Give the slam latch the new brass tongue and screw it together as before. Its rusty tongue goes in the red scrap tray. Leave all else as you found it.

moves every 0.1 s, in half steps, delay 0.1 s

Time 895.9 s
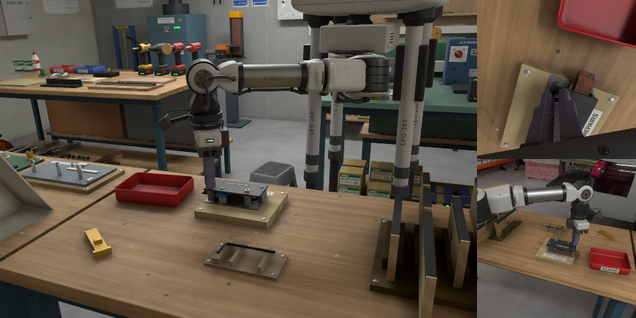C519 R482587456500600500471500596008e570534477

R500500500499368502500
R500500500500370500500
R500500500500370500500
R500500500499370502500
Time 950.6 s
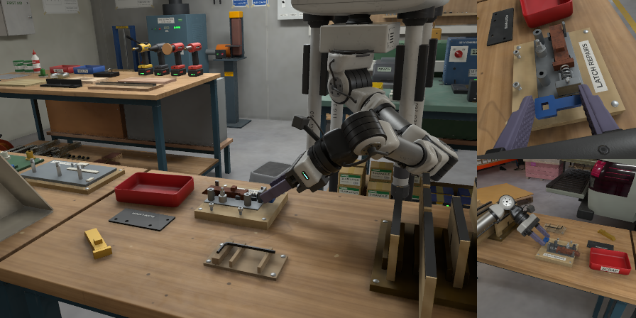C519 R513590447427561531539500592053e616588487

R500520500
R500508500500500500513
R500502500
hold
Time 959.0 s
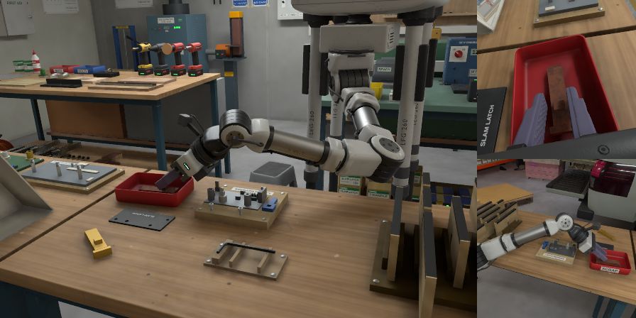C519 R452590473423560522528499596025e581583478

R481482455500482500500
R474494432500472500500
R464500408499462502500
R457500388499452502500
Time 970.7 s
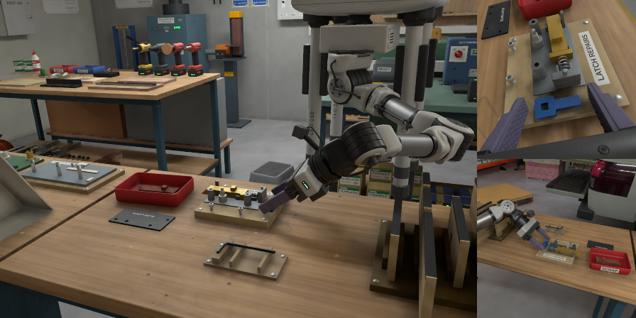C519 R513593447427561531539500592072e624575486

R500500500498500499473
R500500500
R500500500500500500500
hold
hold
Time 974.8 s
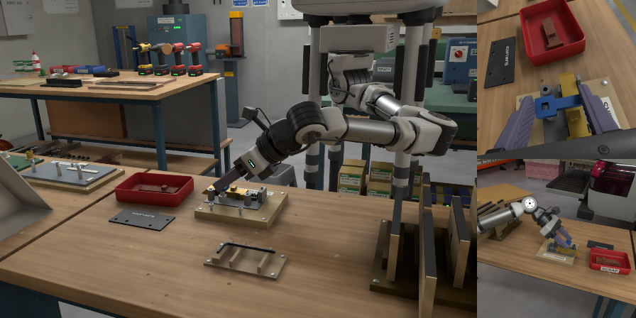C519 R489586457427562531539500592053e610569479

R500512500
R500512500
R500512500
R500510500
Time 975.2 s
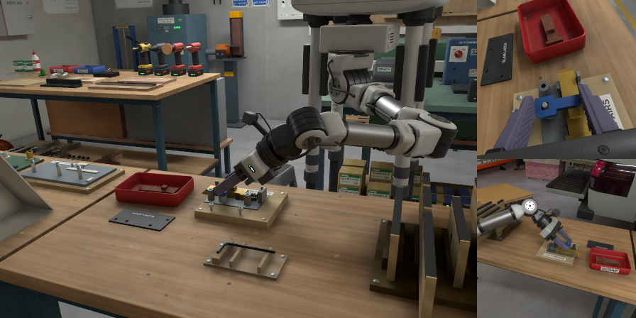C519 R489588457427561531539500592053e610570479

R500506500
R500504500498500499513
hold
hold
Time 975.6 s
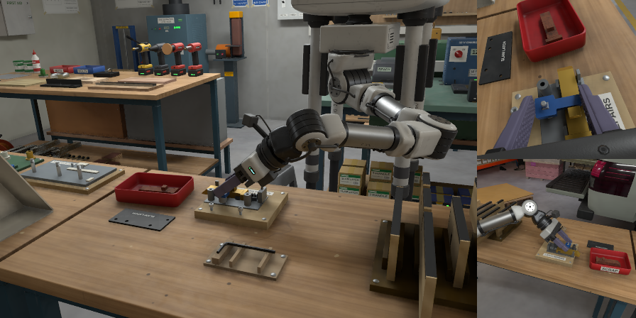C519 R489589457427562530539500592054e610571479

hold
hold
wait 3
R500492500
R500484500
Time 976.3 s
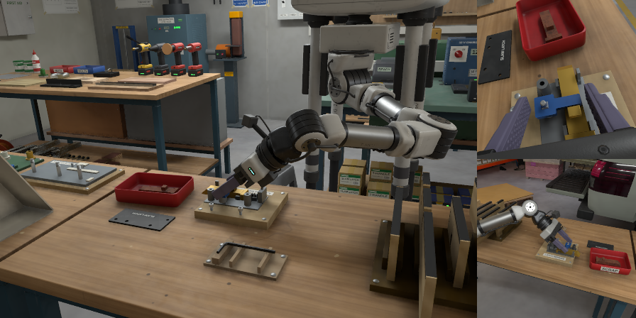C519 R489589457428562530539500592066e610570479

R500472500
R498464499500500500515
R490466496
R478476494
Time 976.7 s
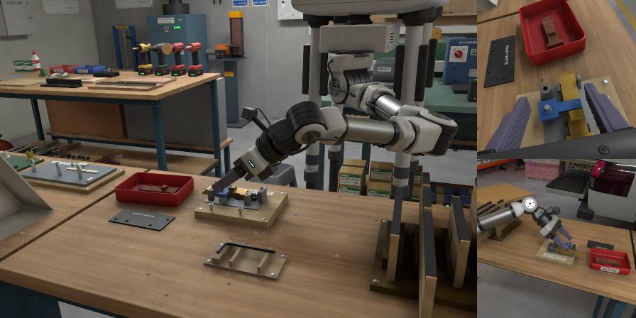C519 R488583457428562530539500592066e609567478

R457488489
R434496482
R406500477
R387502471
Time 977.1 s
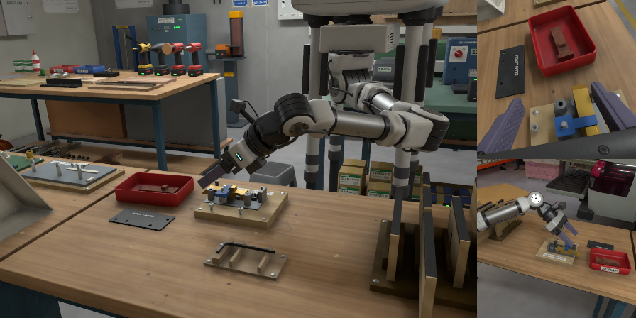C519 R481581455428562530539500592081e602565476

R379500469502498501500
R380502467
R396512470
R415522476
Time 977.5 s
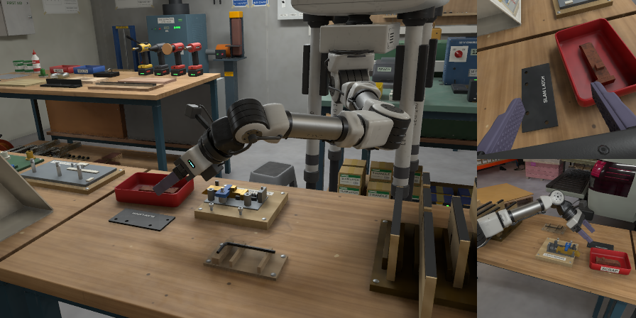C519 R455581448427561531539499592081e572561475

R442530484
R464530490
R484522494
R494510498
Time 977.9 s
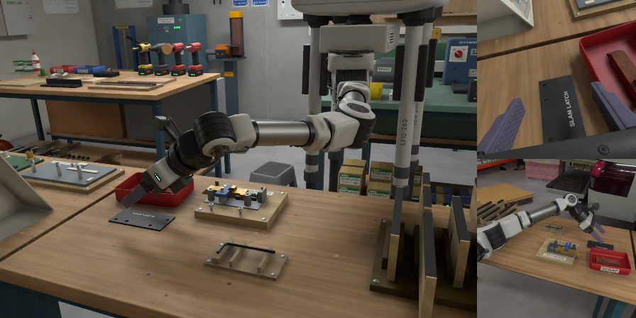C519 R445586445427561531538499592081e562562476

hold
hold
R501514498
R503530500
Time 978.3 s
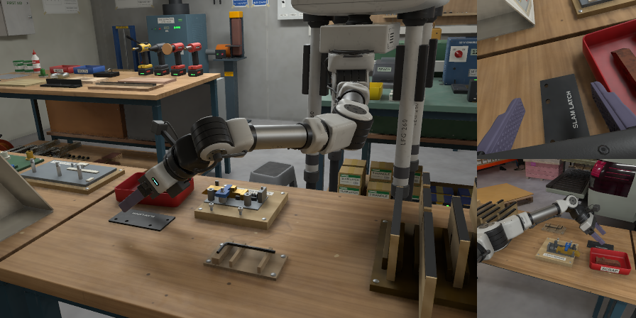C519 R444588444427561530538500592081e561563477

R503542500
R500542500
R501534498
R500524500
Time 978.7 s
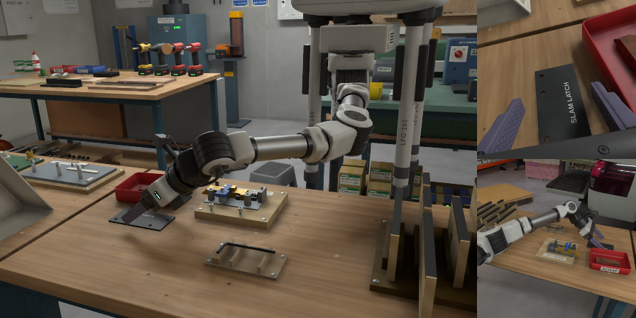C519 R444595444427561530538499592081e562566477

R500512500
R500506500
hold
R500502500500500500460
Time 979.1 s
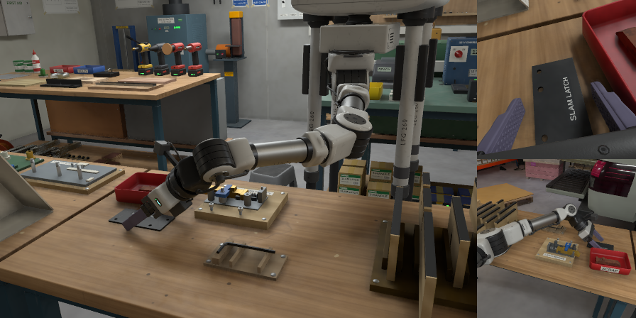C519 R444598444427561530538500592081e562568477

R500502500500500500460
R500502500500500500460
hold
R500500500500500500460
R500500503500500500460
R500500500500500500490
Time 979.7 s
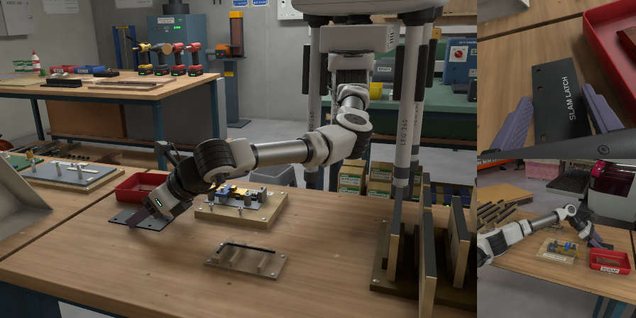C519 R444598444427561530538500592059e562568477

R500500500500500500490
R500500500500500500490
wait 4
R500494500
R500484500
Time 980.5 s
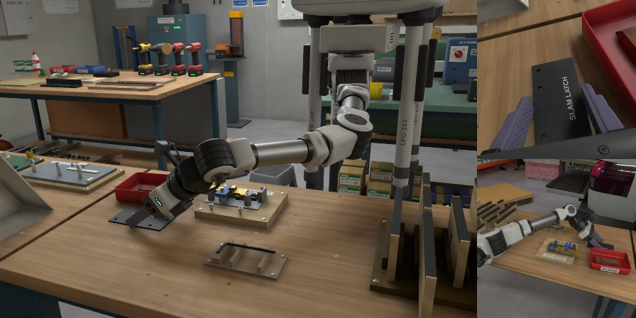C519 R444597444427561530538500592059e562568477

R511456502
R526434504
R553426509
R576440516
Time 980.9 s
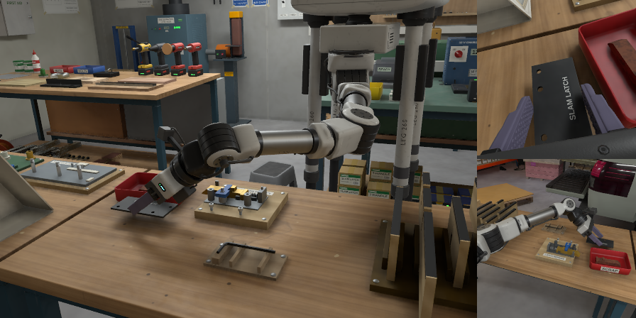C519 R449587446427561530538500593059e568563475

R605462522
R625484527
R637496529e639518507
R634500529e632514516
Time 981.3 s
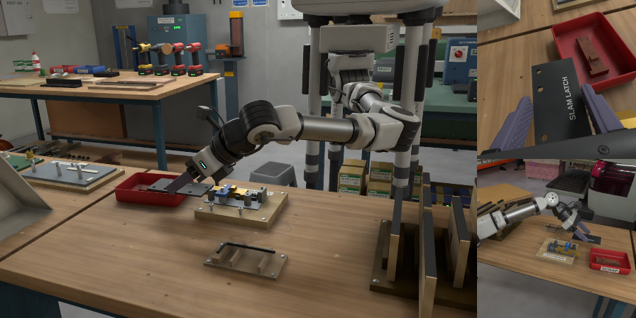C519 R472582451427561529537501593059e594565475

R618500526
R598502521
R568502517
R542502510
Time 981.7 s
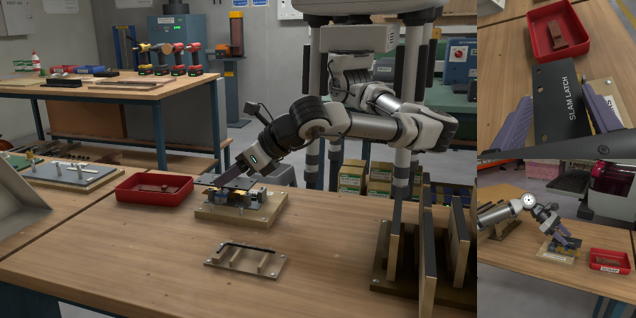C519 R491582455427561530538500593059e610567479

R519500506
R507500501
hold
hold
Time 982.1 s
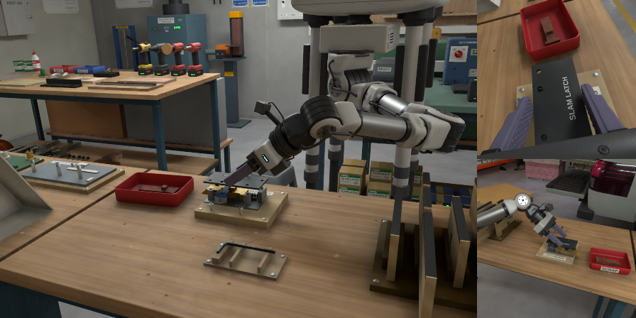C519 R495582456427561530538500592059e615568480

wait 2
R501502498
R501506498
R501508498
R500508500
R500508500
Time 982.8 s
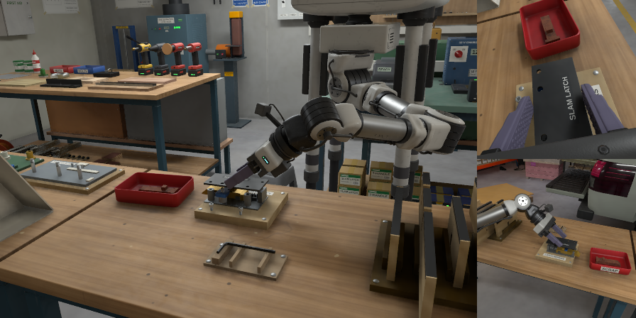C519 R495583456427561530538500592059e615568481

R500508500
R500508500
R500508500
R500508500
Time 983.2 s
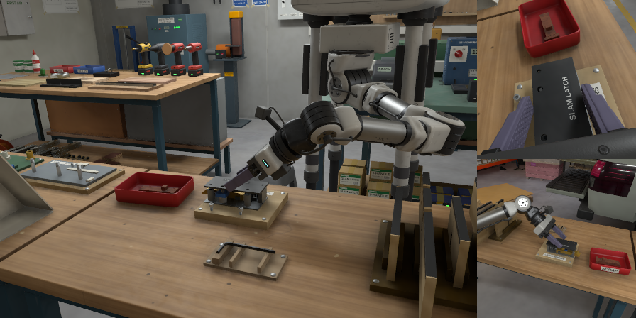C519 R495585456427561530538500592059e615569481

R500508500
hold
R500502500500500500516
hold
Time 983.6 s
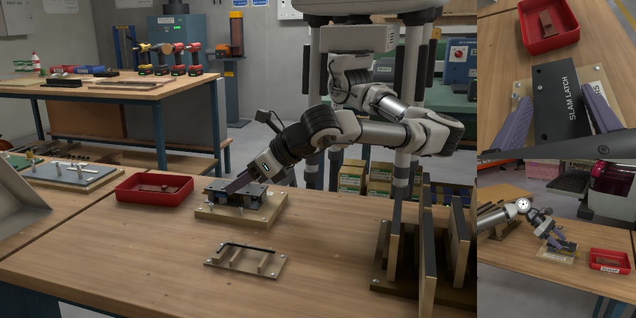C519 R495586456427561530538500592059e615570481

hold
hold
hold
hold
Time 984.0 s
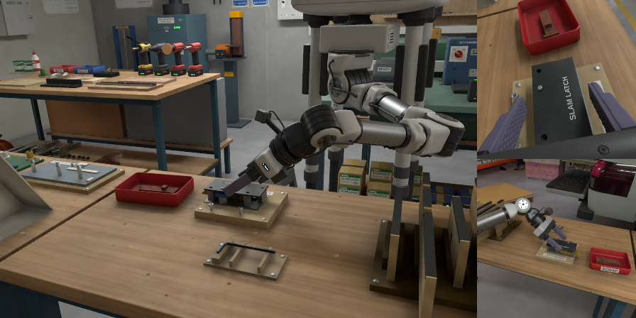C519 R495586456427561530538500592075e615570481

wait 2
R500484500
R500464500
R500432500
R500410500501500498460
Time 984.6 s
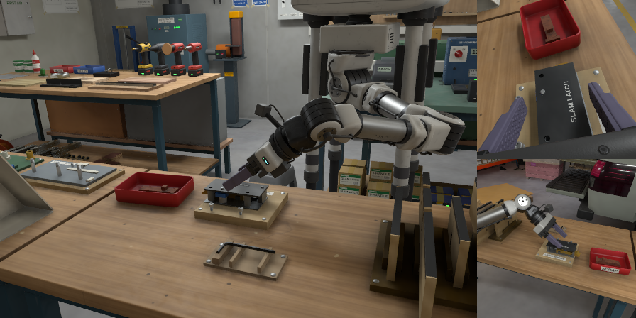C519 R495582456427561530538500592075e615568480

R500396497509492492460
R501396493520478483460
R502398489537458466500
R502400483551438454460
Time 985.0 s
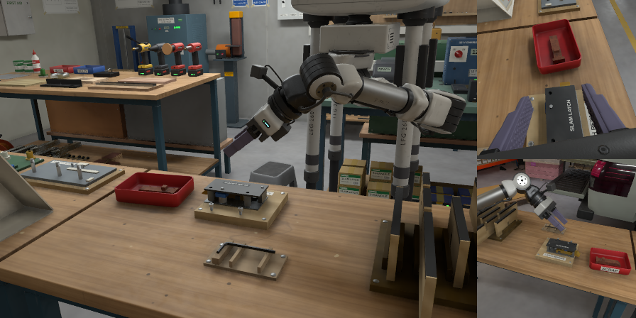C519 R495559455430566529524483596046e612550478

R501406480559424445500
R501418480560414443500
R503442479557408444500
R503468479553404445500e448432514
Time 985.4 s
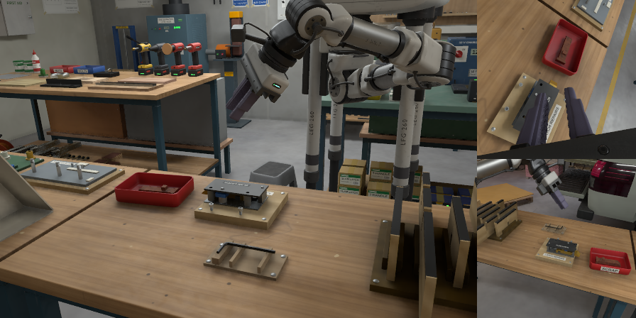C519 R495544451442578523468451581020e605529480

R503492479549400447500e448476499
R504512477545396449500e448498492
R504534477539392452500e459494496
R504558477532390454500e464502495
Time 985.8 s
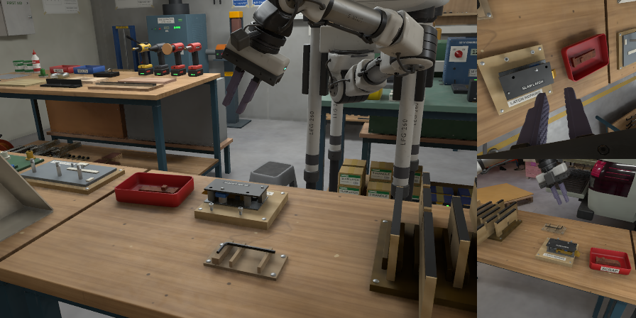C519 R496544446461590516410459511020e593520481

R504584477527388454500e471506496
R503600479521386457500
R503606479516384461500e471512494
R506604478510384464500e467518492
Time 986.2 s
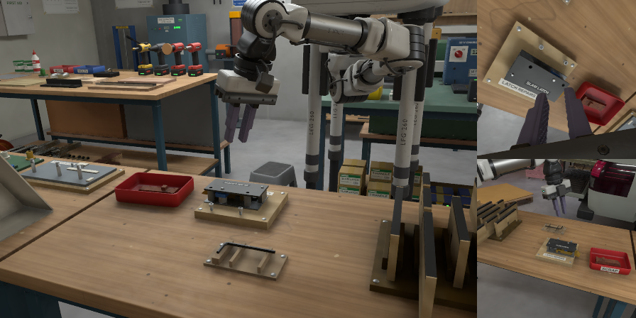C519 R497563442480598508423489437020e587521480

R504604477505386467500
R504596480499394470500
R502570486496418478500
R502546491496446486500
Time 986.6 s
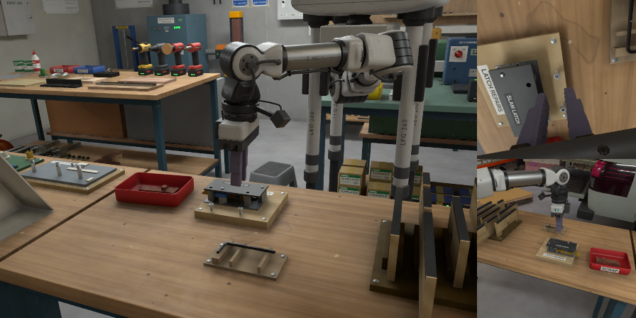C519 R498582438497600501482501402020e580523479

R502522494497472495500
hold
hold
hold
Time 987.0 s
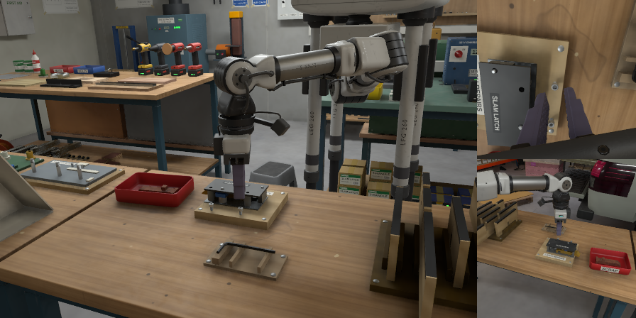C519 R498584437500600500494500400020e579523479

hold
R499514502
R500530503
R502542501
R500540500
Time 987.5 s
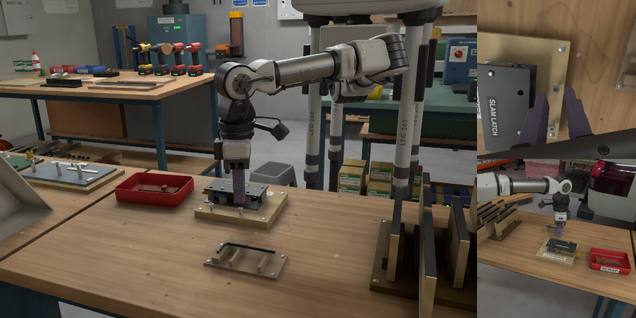C519 R498589438500600500494500400020e579525478

R500528500
hold
R500502500
hold
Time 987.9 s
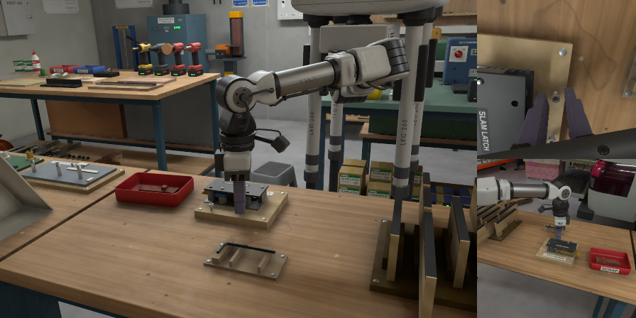C519 R498593438500600500494500400020e579527478

R500500500500500500480
R500500500
hold
hold
hold
